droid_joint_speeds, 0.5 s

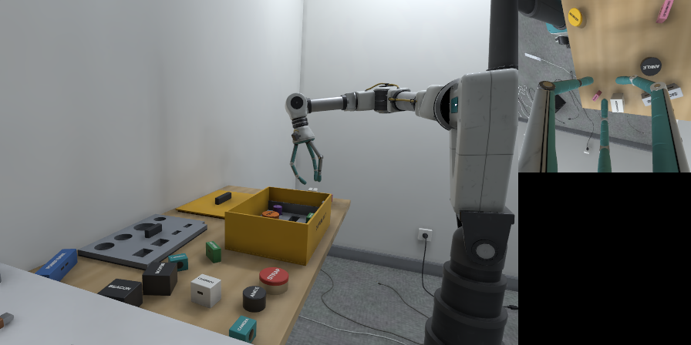R joints 108 61 -108 88 -76 98 -122, 482 -335 96, -29 3 -96, 81 -52 -26, 51, tips 0 -32 199, 28 16 200, -28 16 200. Torso joints 283. Base. Camera 165 810 343, 42 -89 -19, -90 -43 2

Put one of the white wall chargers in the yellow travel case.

[-0.09, 0.04, 0.02, -0.29, -0.06, 0.02, -0.53, 0.71, 0.000, 0.000, 0.000, 0.000, 0.000, 0.000, 0.000, 0.000, 0.000, 0.000, 0.000, 0.000, 0.000]
